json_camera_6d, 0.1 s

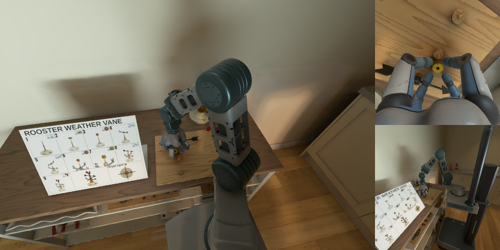R -62 124 807, 0 67 75, -99 -13 11, 38, tips 0 -28 157, 29 0 157, 0 29 157, -29 0 157. Base. Head -13 48. Camera 724, 0 -67 -75
{"arm": {"position": [-0.062, 0.124, 0.807], "rotation": [-0.166, 0.735, -0.657, -0.986, -0.125, 0.108], "gripper": 0.038, "thumb": [0.000, -0.028, 0.157], "index": [0.029, 0.000, 0.157], "middle": [0.000, 0.029, 0.157], "ring": [-0.029, 0.000, 0.157]}, "base": [0.000, 0.000, 0.000], "head": [-0.230, 0.843]}

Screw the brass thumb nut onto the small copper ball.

{"arm": {"position": [-0.062, 0.132, 0.814], "rotation": [-0.166, 0.736, -0.656, -0.986, -0.126, 0.108], "gripper": 0.032, "thumb": [0.000, -0.026, 0.157], "index": [0.028, 0.000, 0.157], "middle": [0.000, 0.028, 0.157], "ring": [-0.028, 0.000, 0.157]}, "base": [0.000, 0.000, 0.000], "head": [-0.232, 0.843]}
